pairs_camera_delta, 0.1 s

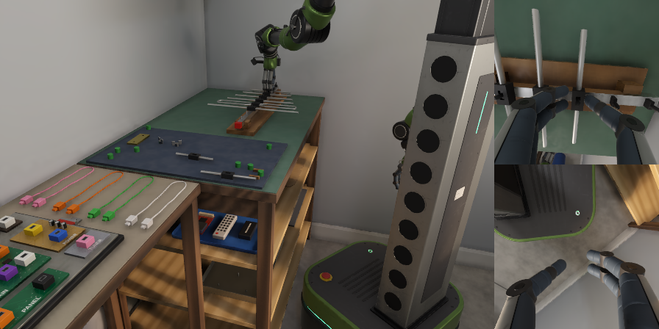R 619 92 1473, -7 86 51, -58 -45 68, 30, tips 0 -24 146, 12 23 147, -12 23 147. L 99 -329 1638, -1 91 41, 32 -38 87, 23, tips 0 21 145, 12 -20 147, -12 -19 147. Base. Camera 1260, 0 -91 -42

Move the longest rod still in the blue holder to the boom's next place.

R: position x=+0 y=+0 z=+0 rotation rx=+0.1 ry=+0.0 rz=-0.1 grip=-1 thumb thumb_x=+0 thumb_y=+0 thumb_z=+1 | L: position x=+0 y=-4 z=-2 grip=+1 thumb thumb_x=+0 thumb_y=+0 thumb_z=+0 index index_x=+0 index_y=+0 index_z=+0 middle middle_x=+0 middle_y=+0 middle_z=+0 | base forward=+0 left=+0 turn_left=+0.0
